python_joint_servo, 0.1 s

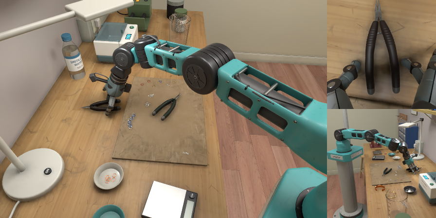R joints 6 80 33 -30 48 61, 753 34 15, 27 30 -91, 74 -67 0, 64, tips 0 -41 122, 19 80 114, 0 38 123, -19 82 112. Camera 211 372 612, 44 -55 -71, -77 -64 2
arm.servo_j([0.109, 1.405, 0.571, -0.521, 0.845, 1.071])
arm.gripper.move(0.064)
arm.move_thumb(0.000, -0.041, 0.122)
arm.move_index(0.019, 0.080, 0.114)
arm.move_middle(0.000, 0.038, 0.123)
arm.move_ring(-0.019, 0.082, 0.112)

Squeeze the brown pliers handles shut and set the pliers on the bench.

arm.servo_j([0.110, 1.396, 0.585, -0.521, 0.842, 1.070])
arm.gripper.move(0.065)
arm.move_thumb(0.000, -0.040, 0.122)
arm.move_index(0.019, 0.084, 0.111)
arm.move_middle(0.000, 0.039, 0.124)
arm.move_ring(-0.019, 0.087, 0.107)
